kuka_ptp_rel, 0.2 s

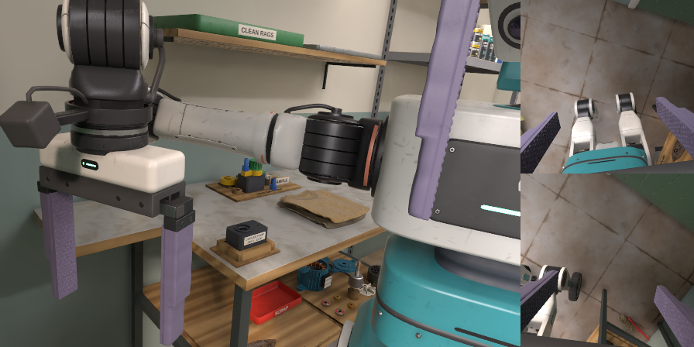R joints 98 81 -75 119 -77 110 -139, 344 -376 188, -1 0 -100, 0 -100 0, 128. L joints 140 -1 -100 68 141 -100 69, 370 -51 371, 0 0 -100, 0 -100 0, 128. Torso joints 302. Base. Camera 593 -132 431, -89 -36 -27, -39 91 9

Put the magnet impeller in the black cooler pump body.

R: PTP_REL {A1 -0.02, A2 0.02, A3 -0.01, A4 -0.03, A5 -0.02, A6 -0.02, A7 -0.05}
L: PTP_REL {A1 -0.08, A2 -0.24, A3 0.01, A4 -0.24, A5 -0.04, A6 0.00, A7 0.00}
SET_base({forward -44.2, left 0.5, turn_left -2.39})
